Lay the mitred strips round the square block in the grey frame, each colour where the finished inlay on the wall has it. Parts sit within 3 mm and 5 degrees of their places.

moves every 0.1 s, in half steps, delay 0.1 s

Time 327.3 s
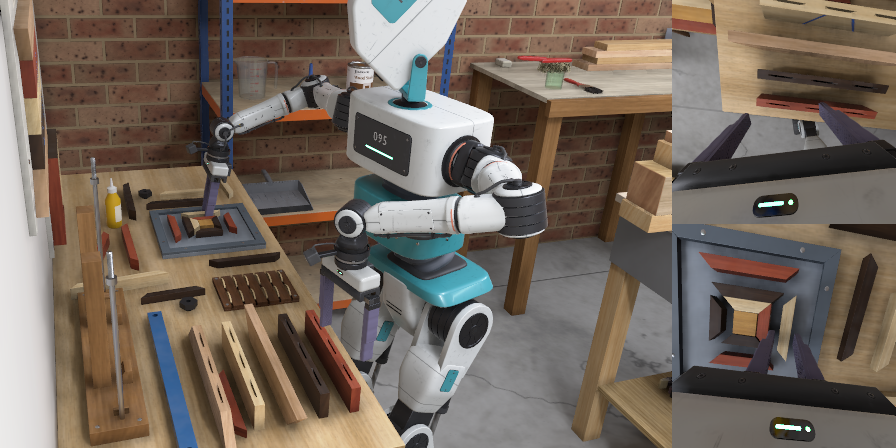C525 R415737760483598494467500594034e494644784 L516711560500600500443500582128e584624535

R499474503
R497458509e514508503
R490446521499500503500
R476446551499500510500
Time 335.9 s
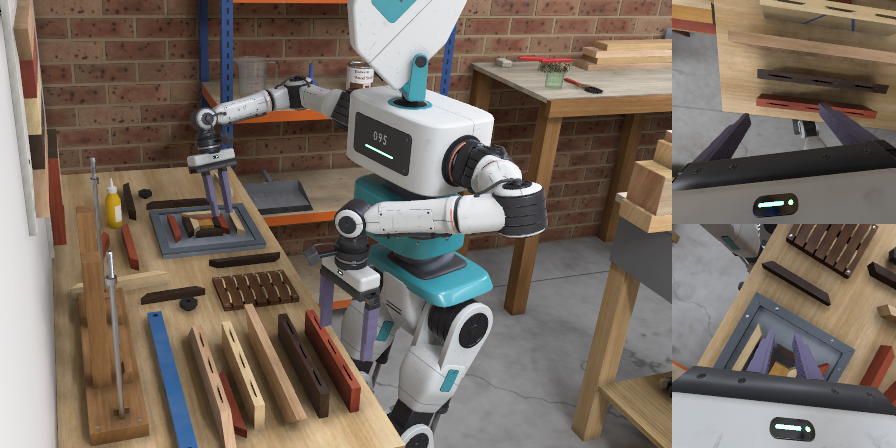C525 R431720722523595477429501430033e481644779 L516711560500600500443500582128e584624535

R470502384506448513500e401456421
R473502384504448514500e409470411
R471500385504450514500e421474404
R471500385503450512500
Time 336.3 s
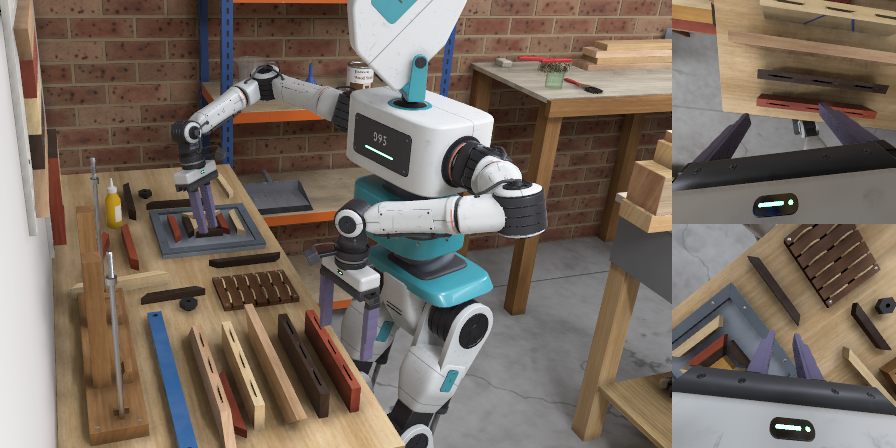C525 R424721694520598494466501406033e454632755 L516711560500600500443500582128e584624535

R469502386501450513500
R472506387501448516500
R470512388498448516500
R469518386496450517500
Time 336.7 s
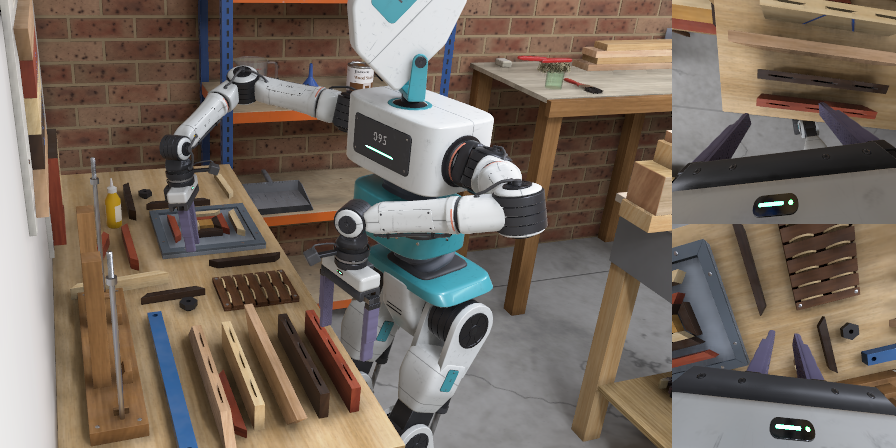C525 R419722671512599501500501400033e445630737 L516711560500600500443500582128e584624535

R473522391495452515500e480506399
R475520402496456512500
R481516431497468509500
R488510463497482507500
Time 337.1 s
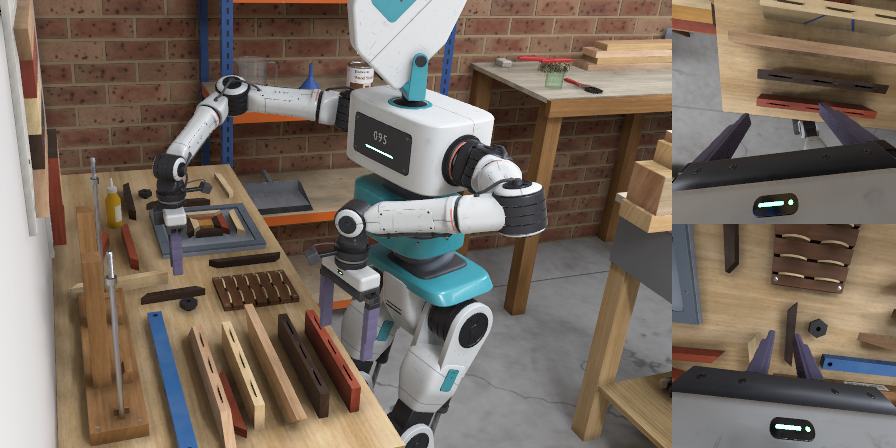C525 R413726648502600501537500407033e440632711 L516711560500600500443500582128e584624535

R493504485
hold
R500500500498500501500
hold
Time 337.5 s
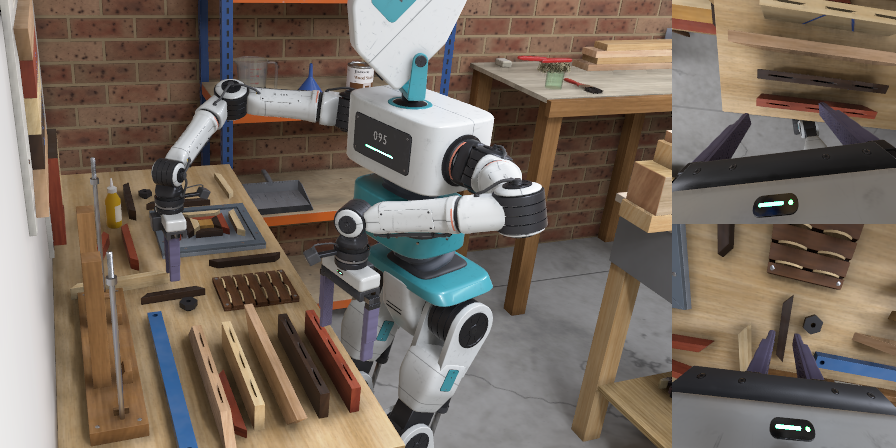C525 R412727646500600500539500408033e440633710 L516711560500600500443500582128e584624535

hold
hold
hold
R497514502
R496530500
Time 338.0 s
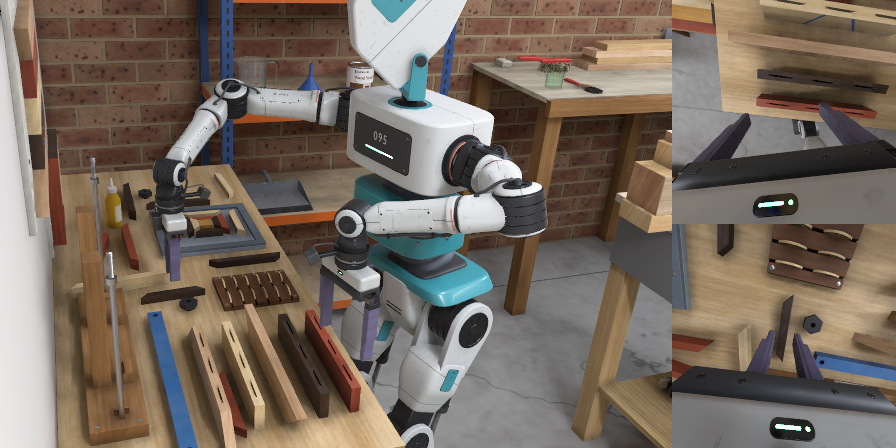C525 R412728646500600500539500408033e440633710 L516711560500600500443500582128e584624535

R496544500
R498548501
R500540500
R500530500501500502466
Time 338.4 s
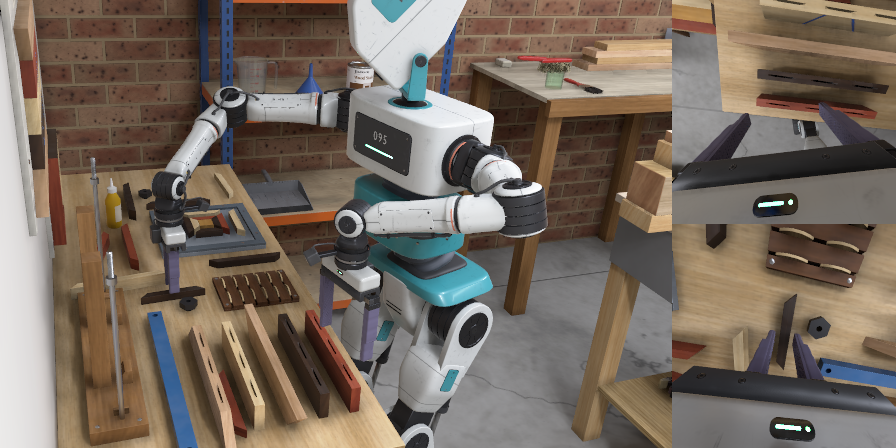C525 R412737646500600500539500408033e440638708 L516711560500600500443500582128e584624535

R500516500
R500506500500500500500
R500502500
hold
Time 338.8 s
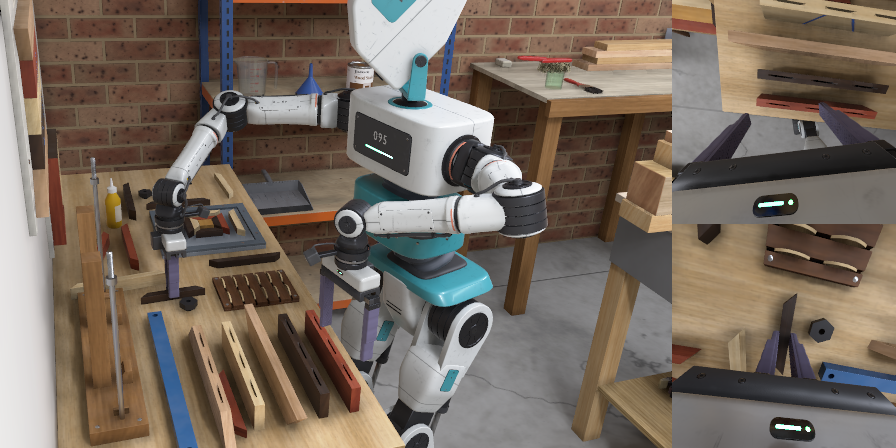C525 R412740646500600500539500408018e440639707 L516711560500600500443500582128e584624535

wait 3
R500488500
R500474500500502500500
R498454508500508500500
R499440524500516500500
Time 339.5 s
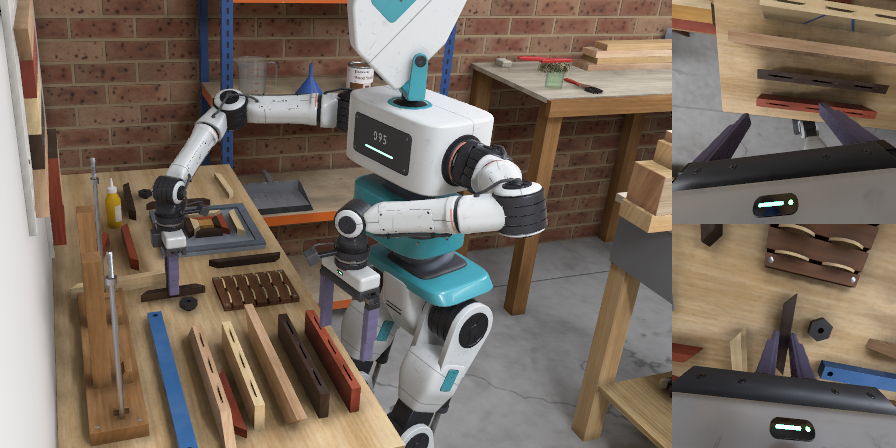C525 R412737646500600500539500408018e440638708 L516711560500600500443500582128e584624535

R498434549500538500500e504456557
R498438575500558500500e508458576
R498456589499568498500e514472588
R500476595501572497500e518484583
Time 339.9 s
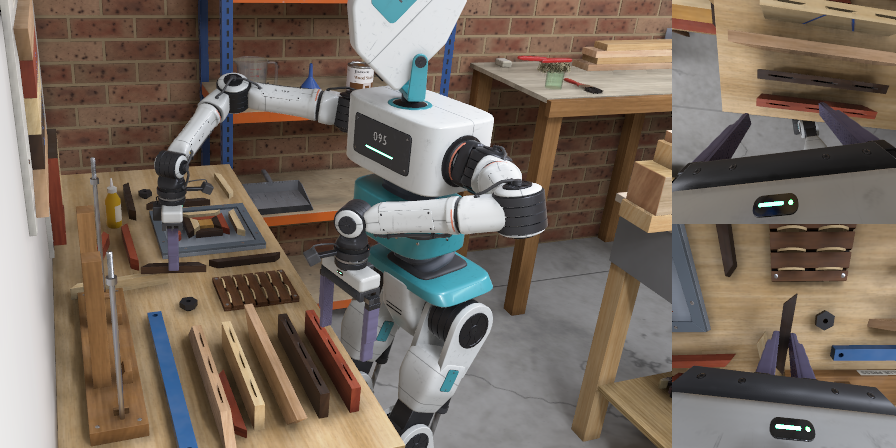C525 R411724656499600500512500401018e441630721 L516711560500600500443500582128e584624535

R498492597502574499500
R497498595502574499500
R497500595500574500500
R498500597500574500500
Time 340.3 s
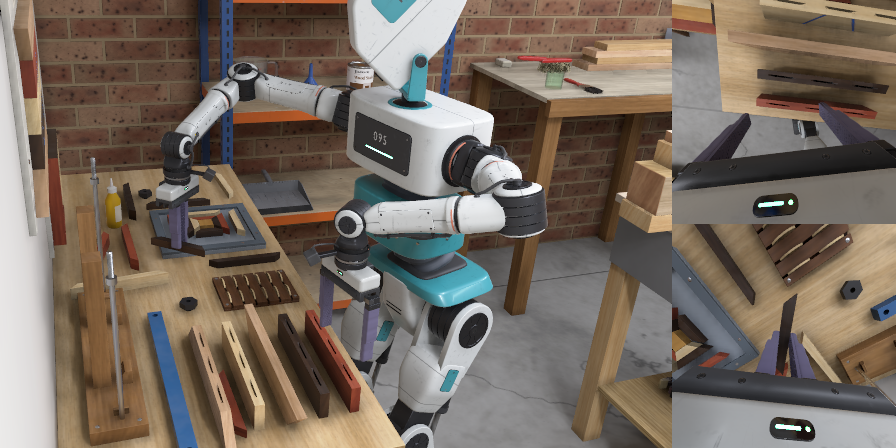C525 R411720680500600500452500413018e448629744 L516711560500600500443500582128e584624535

R498500597502574499500
R497500595502574499500
R497500595500574500500
R497500595500574500500
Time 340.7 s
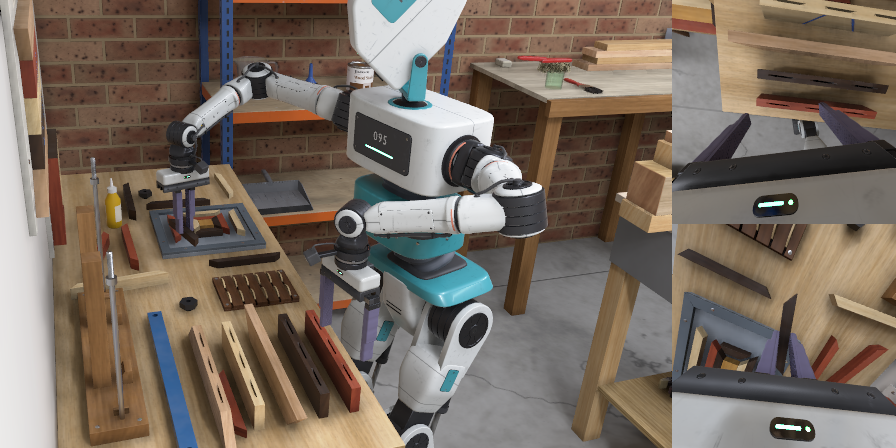C525 R411720698500600500416500446018e454631755 L516711560500600500443500582128e584624535

R498500597502574499500
R498500597502574499500
R495500596501574502500
R495500596501574502500
